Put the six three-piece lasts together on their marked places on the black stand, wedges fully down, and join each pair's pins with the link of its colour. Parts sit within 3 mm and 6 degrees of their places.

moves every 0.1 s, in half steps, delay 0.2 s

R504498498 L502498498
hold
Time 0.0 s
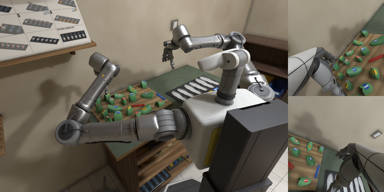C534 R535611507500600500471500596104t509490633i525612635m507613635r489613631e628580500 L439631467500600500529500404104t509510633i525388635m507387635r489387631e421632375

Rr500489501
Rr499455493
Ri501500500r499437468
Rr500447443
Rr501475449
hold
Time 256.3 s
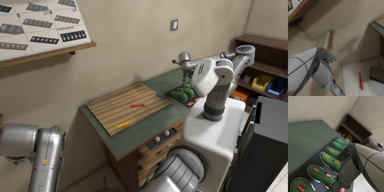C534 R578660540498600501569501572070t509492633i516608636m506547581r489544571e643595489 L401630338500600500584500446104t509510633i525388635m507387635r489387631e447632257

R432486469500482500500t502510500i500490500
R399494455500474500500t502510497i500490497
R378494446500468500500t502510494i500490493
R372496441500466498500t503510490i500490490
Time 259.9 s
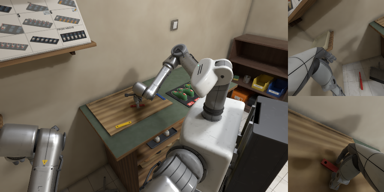C534 R481688498500600500488500599018t516527622i518575624m507547580r489543572e555599511 L401631338500600500584500446104t509510633i525388635m507387635r489387631e447632256

Rt500503501i500496500
Rt501504500i501495500
Rt501505500i501495500
Rt501505500i501495500
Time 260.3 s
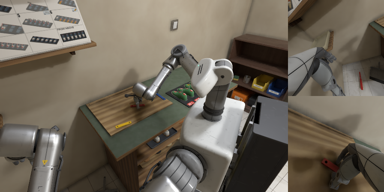C534 R481689498500600500488500599015t516528622i518573624m507547580r489543572e555599511 L401631338500600500584500446104t509510633i525388635m507387635r489387631e447632256

Rt501505500i500495500
Rt501505500i500495500
Rt501505500i500495500
Rt500502500i500498499r500500499
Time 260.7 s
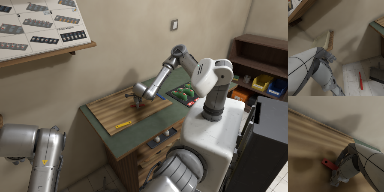C534 R481689498500600500488500599007t517534622i519567624m507547580r489543572e555599511 L401631338500600500584500446104t509510633i525388635m507387635r489387631e447632256

Rt500504498i501495497m500500498r500500497
Rt500504498m500500497
R502498500t500506498i501494498m500500496r500500497
R502490500t500506499m500500497r500501497
R502478500m500500497
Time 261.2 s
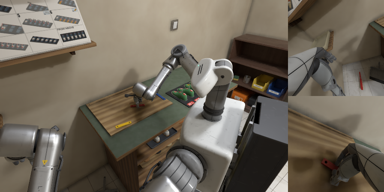C534 R481689498500600500488500599005t517535622i519565623m507547577r489543569e555599511 L401631338500600500584500446104t509510633i525388635m507387635r489387631e447632256

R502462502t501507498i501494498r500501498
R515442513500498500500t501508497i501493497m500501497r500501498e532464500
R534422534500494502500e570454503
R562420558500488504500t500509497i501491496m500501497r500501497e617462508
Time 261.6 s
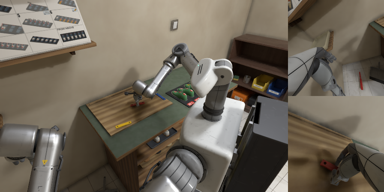C534 R481683498500600500488500599004t517536623i519565624m507547574r489544566e557597511 L401631338500600500584500446104t509510633i525388635m507387635r489387631e447632256

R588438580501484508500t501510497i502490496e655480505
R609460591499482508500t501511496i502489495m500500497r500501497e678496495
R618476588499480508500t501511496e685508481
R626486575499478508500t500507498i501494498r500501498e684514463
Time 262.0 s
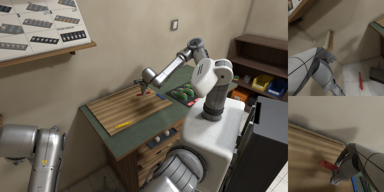C534 R495669511496600500479499598003t517537622i519564624m507548571r489546563e579590512 L401631338500600500584500446104t509510633i525388635m507387635r489387631e447632256

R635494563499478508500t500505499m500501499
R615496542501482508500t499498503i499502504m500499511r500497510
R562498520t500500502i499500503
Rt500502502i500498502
